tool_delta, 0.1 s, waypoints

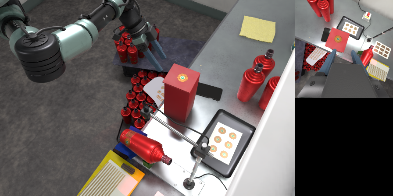R 16 628 553, 47 87 -18, -25 -6 -97, 50. Camera 973, -4 84 54, 100 5 0

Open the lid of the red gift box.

R477476527495513512500
